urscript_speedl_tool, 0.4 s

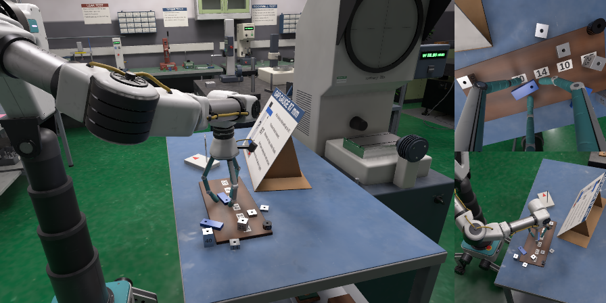R -19 477 774, 0 100 -1, -57 0 -82, 44, tips 0 -28 199, 24 14 199, -24 14 199. Base. Camera 498, -1 38 92, 100 3 0

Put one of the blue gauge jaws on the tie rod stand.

speedl(in_tool([0.000, 0.000, 0.000, 0.00, 0.00, 0.00]), a=5)
rq_move(204)
set_thumb([0.000, 0.013, 0.000])
set_index([-0.009, -0.005, -0.001])
set_middle([0.010, -0.005, -0.001])
set_base([0.000, 0.000, 0.000])
